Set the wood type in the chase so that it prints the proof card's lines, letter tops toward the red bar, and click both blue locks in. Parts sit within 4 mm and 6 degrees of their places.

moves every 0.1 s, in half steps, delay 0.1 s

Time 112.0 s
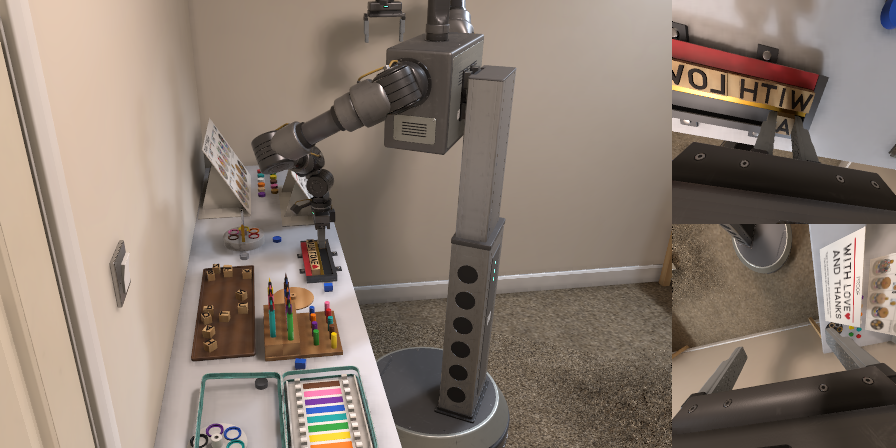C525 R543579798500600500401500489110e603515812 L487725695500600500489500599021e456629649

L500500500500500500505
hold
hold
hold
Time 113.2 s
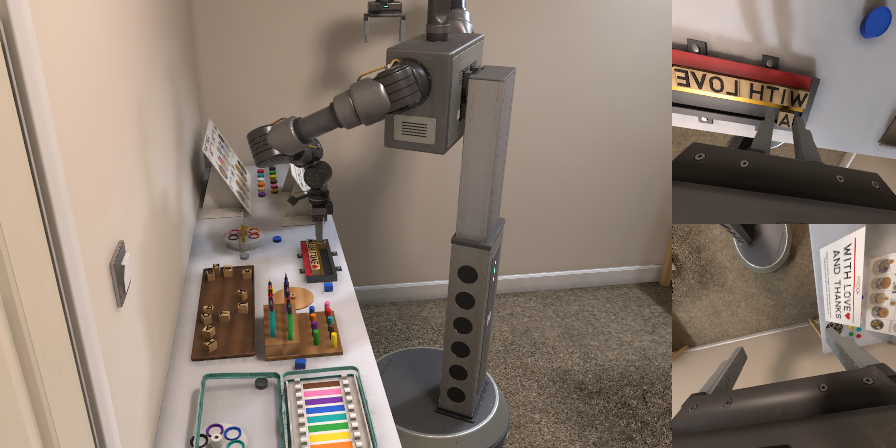C525 R543579798500600500401500489110e603515812 L482716692500600500499500600026e452622645

L397486451496558501500
L392488447497560501500
L390490446497560501500
L391492449497562501500e484454456
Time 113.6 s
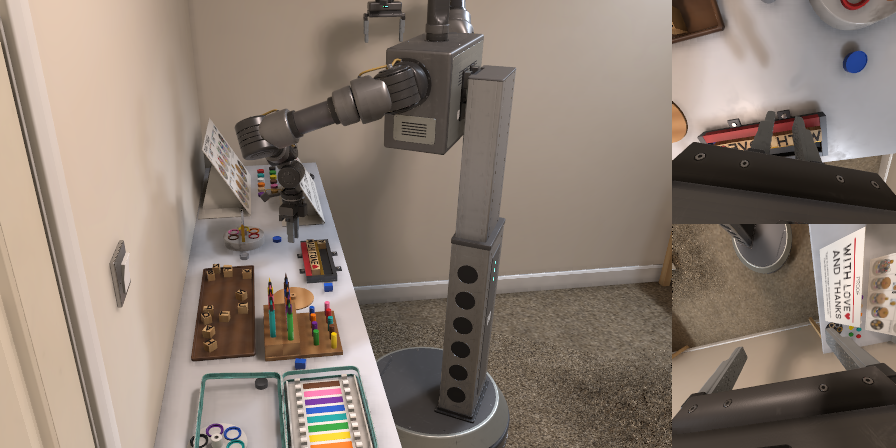C525 R542579797500600500401500489110e604515812 L459713682499600497540503591026e447613633

L392494451497562503500
L393498449497562503500
L391504449497562503500
L391508449499560504500
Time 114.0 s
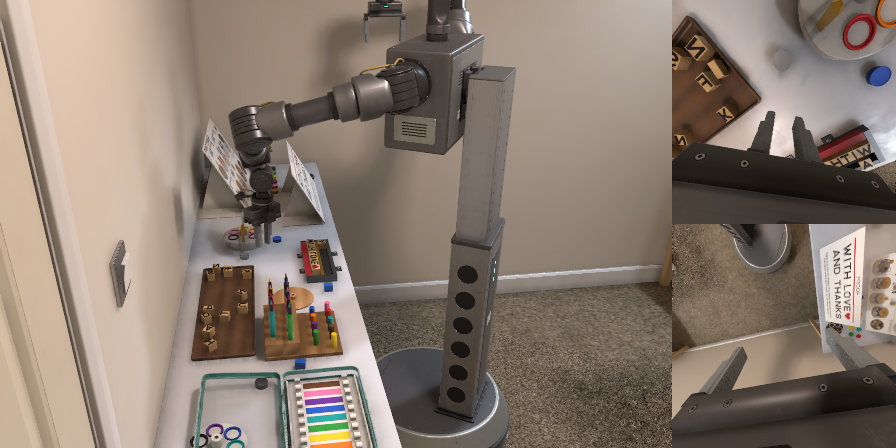C525 R543579798500600500401500489110e604515812 L437713671496600496576506565026e445605626

L390510451499560504500
L395510450499560504500
L399510456499558504500
L418512462499546504500e503512503
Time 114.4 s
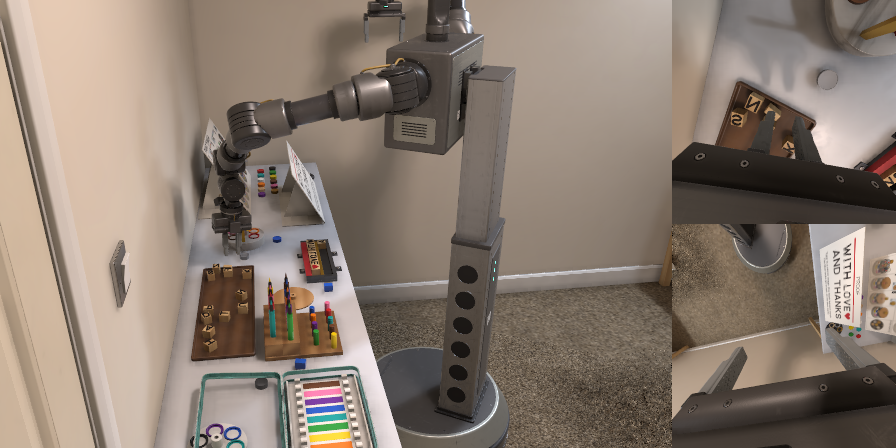C525 R542579797500600500401500489110e604515812 L414715661493600498596508528026e445604625

L445520476499532502500
L473522486499516502500
L489514494
L498504499
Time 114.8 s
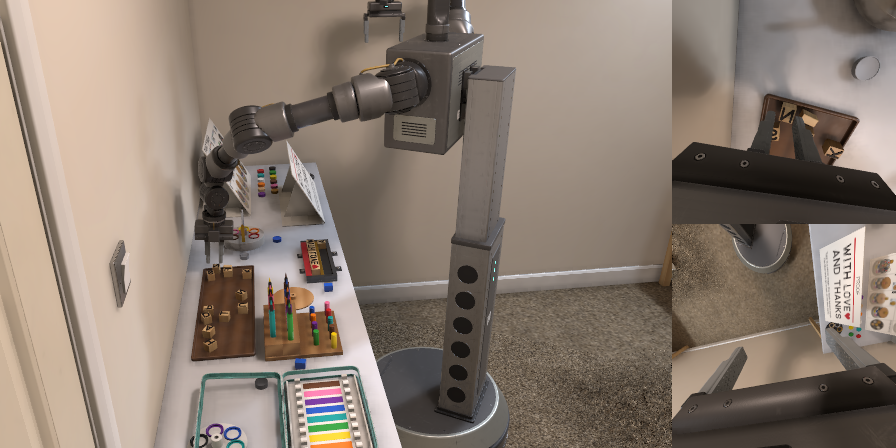C525 R542579798500600500401500489110e604515812 L406719658492600499599509513026e445607627

hold
L502502501500502500500
hold
L500500500500500500500
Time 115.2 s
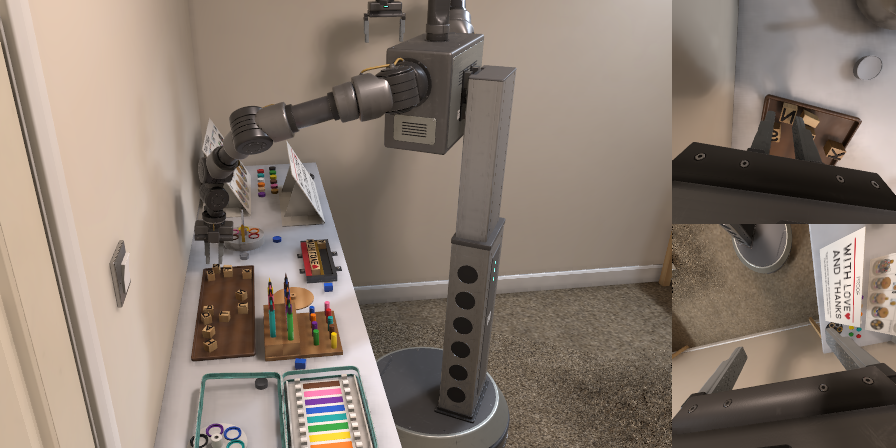C525 R543579798500600500401500489110e603515812 L407719658491600499599509512026e446607627

hold
hold
L518490502500500500506
L537482504500496500500
L546484508503478499500
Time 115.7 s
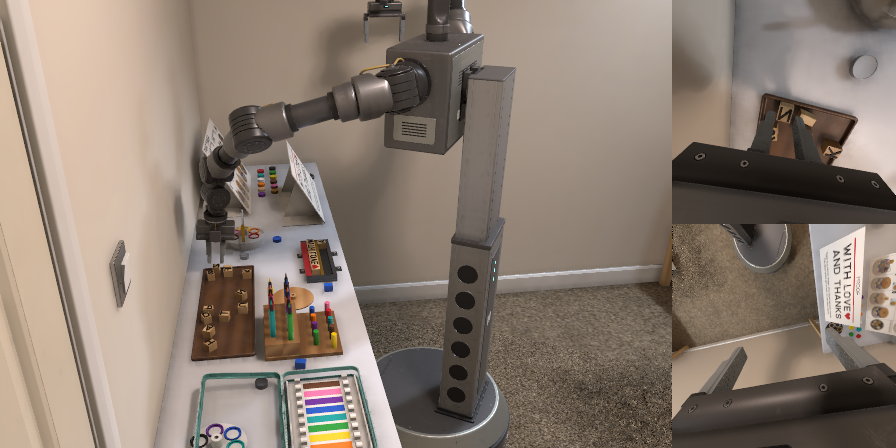C525 R542579798500600500401500489110e603515812 L410717658491600499599509514030e445605625

L542494506504458499500
L527500503505442498500
L506500502507434498500
L493500502507430498500
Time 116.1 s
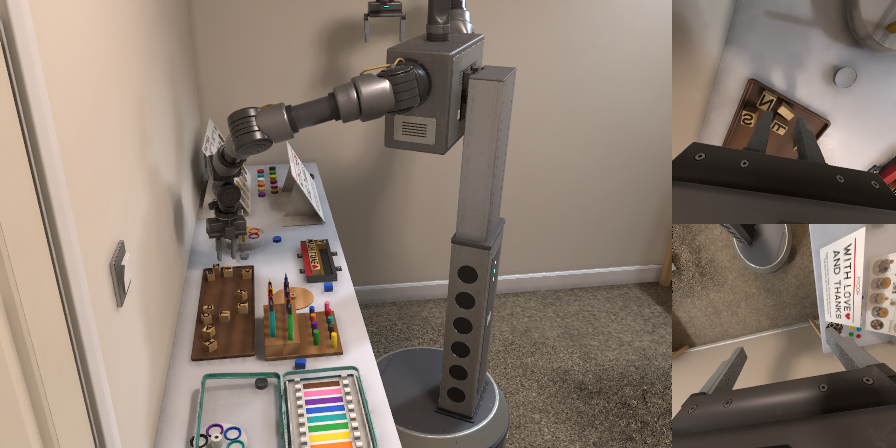C525 R543579798500600500401500489110e604515812 L416716659492600500587507550032e446607620

L487502500506430500500
L484500498508430503500
L484500497508428503500
L484500498508428503500
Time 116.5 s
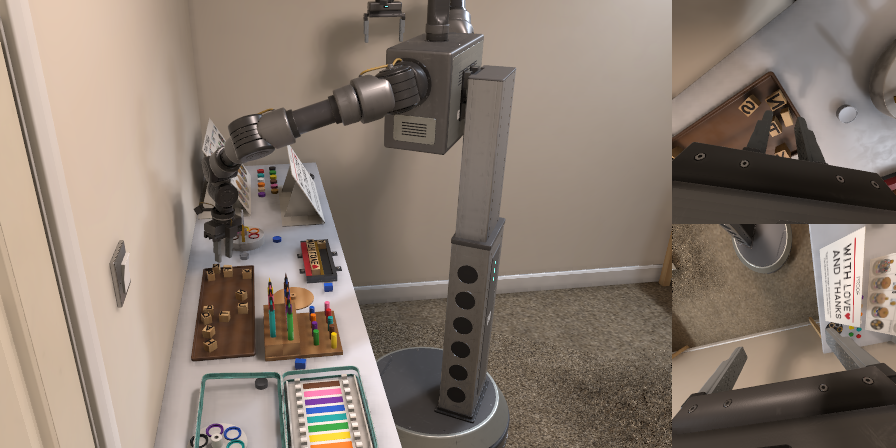C525 R543579798500600500401500489110e603515812 L413716659492600501551504586032e447610619

L481500500506430502500
L483502500505434504500
L484504498504438506500
L488510498502452505500
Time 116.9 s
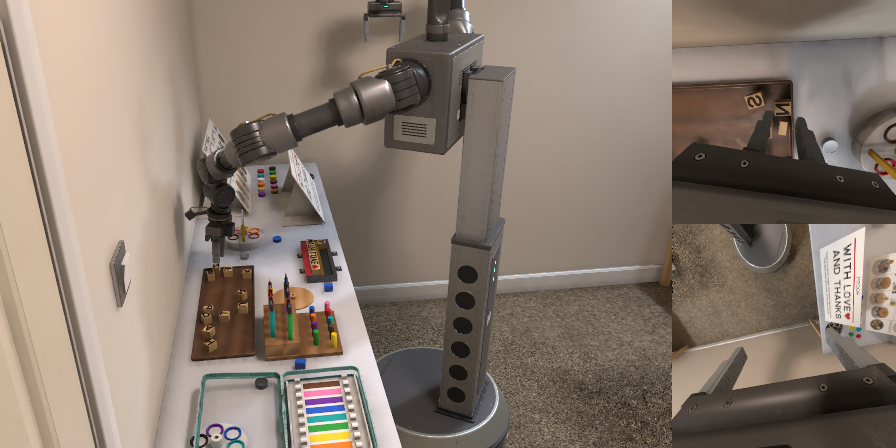C525 R542579798500600500401500489110e604515812 L409717659489599500504500600032e448614619

L492512497501468503500
L496510499500484500500
L498504499
L499502502
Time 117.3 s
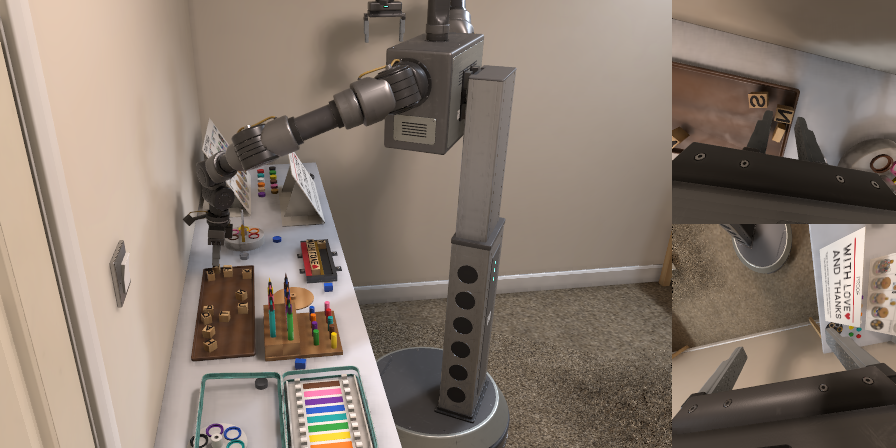C525 R542579798500600500401500489110e604515812 L408719658488599499489500599032e449616620

hold
hold
hold
L502508501
L501518503
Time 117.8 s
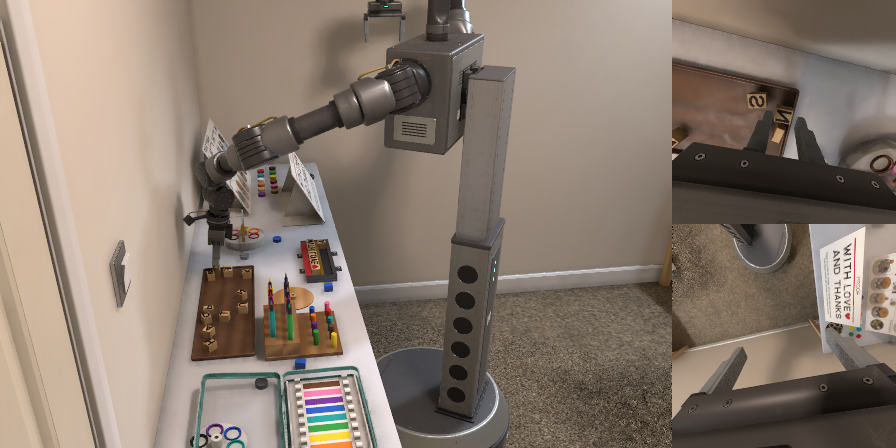C525 R543579798500600500401500489110e604515812 L408720659488599499489500599032e449617621

L501522503
L500520500
L498512499
L500506500501500503468
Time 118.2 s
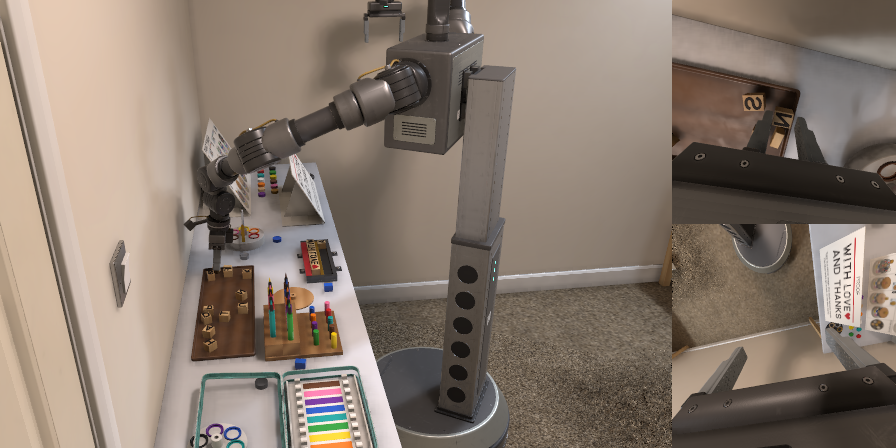C525 R542579798500600500401500489110e604515812 L408724659488599499489500599032e450619623

hold
L501500498500500500500
hold
L500496500
